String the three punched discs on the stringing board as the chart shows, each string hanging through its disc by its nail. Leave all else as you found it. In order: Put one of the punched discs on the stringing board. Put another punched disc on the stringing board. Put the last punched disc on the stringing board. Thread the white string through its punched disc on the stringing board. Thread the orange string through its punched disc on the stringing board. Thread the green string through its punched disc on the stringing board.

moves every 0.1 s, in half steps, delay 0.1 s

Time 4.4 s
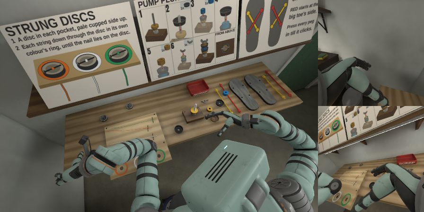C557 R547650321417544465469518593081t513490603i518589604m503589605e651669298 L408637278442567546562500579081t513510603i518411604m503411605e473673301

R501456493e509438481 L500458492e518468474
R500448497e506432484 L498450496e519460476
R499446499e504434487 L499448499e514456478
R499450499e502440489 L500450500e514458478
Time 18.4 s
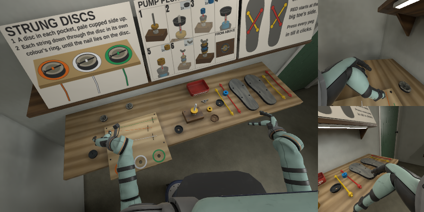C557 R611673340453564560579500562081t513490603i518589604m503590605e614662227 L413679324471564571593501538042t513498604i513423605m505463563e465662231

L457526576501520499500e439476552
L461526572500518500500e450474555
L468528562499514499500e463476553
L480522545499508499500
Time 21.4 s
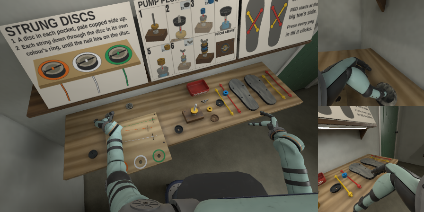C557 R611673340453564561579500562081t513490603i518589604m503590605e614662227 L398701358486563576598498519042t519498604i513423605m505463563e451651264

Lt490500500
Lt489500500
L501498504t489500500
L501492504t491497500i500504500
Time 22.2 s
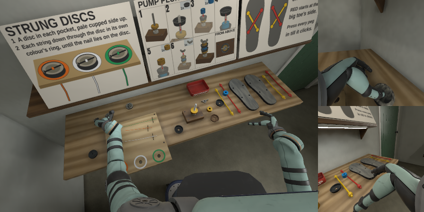C557 R611673340453564560579500562081t513490603i518589604m503590605e614662227 L399700359486564576598499520038t515497605i513429605m505463563e451651263

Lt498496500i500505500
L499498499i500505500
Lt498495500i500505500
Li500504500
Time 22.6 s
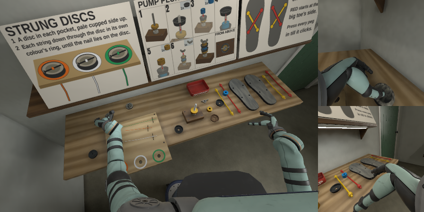C557 R611673340453564560579500562081t513490603i518589604m503590605e614662227 L398700359486564576598499520034t515496605i513436605m505463563e451651263

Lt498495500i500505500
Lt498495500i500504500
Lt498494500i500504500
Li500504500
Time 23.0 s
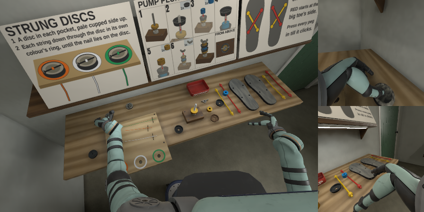C557 R611673341453564560579500562081t513490603i518589604m503590605e614662227 L398700359485564575598499520028t515493605i513441605m505463563e451651264

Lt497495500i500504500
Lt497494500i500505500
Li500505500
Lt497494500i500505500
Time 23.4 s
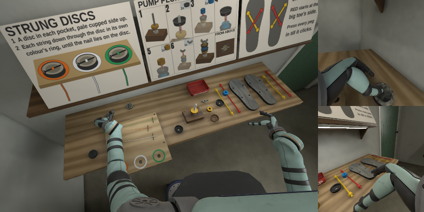C557 R611673341453564560579500562081t513490603i518589604m503590605e614662227 L398700358485564575598499520021t515489605i513446605m505463563e451651263

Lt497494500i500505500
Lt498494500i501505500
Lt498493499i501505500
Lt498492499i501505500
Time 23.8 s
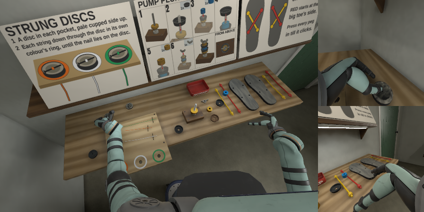C557 R611673341453564560579500562081t513490603i518589604m503590605e614662227 L398700358485564575598499520014t515484605i514453606m505463563e451651263

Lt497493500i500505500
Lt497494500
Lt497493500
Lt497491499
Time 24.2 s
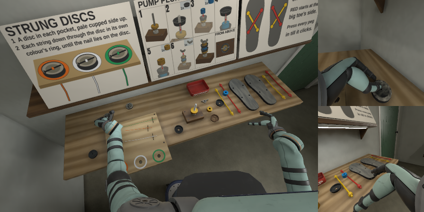C557 R611673341453564560579500562081t513490603i518589604m503590605e614662227 L398700358485564575598499520008t515481605i514457605m505463563e451651263

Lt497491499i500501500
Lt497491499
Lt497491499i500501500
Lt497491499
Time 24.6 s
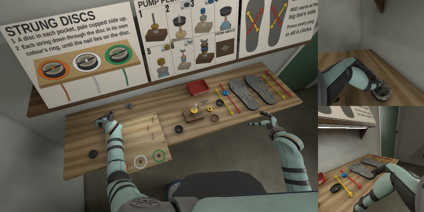C557 R611673341453564560579500562081t513490603i518589604m503590605e614662227 L399700359485564575598499520003t516476605i514457605m505463563e451651263

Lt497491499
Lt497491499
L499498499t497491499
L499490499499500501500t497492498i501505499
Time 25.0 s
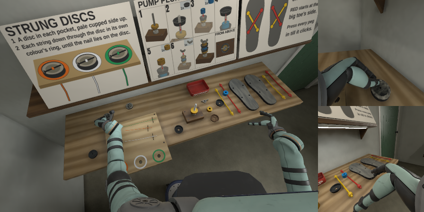C557 R611673340453564560579500562081t513490603i518589604m503590605e614662227 L399700358485564576598499520000t516471606i514457606m505463563e451651263

L499482499t497491497i501506498m500500499
L500478500499500501500t499503499i500496501
L503478497t499519501i498477503
L510484496t499528500i498470502m500500501e497502491
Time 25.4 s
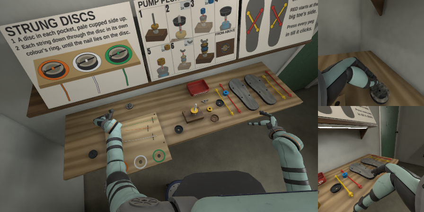C557 R610673341453564560579500562081t513490603i518589604m503590605e614662227 L398697359485565575598500520000t513469605i514457606m505463562e451652263

L517492494t500525499i499472499m500500501e501504490
L520494495i500479497e509508492
L520496495501500501500t500507499i500489497e510508493
L517498494i500496499e507506493
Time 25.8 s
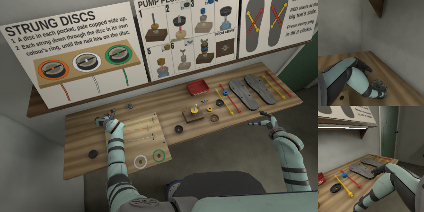C557 R610673341453564560579500562081t513490603i518589604m503590605e614662227 L402696358484565575598501520040t513497605i513424606m505463563e452653260

L513496496
hold
hold
hold
L500512508
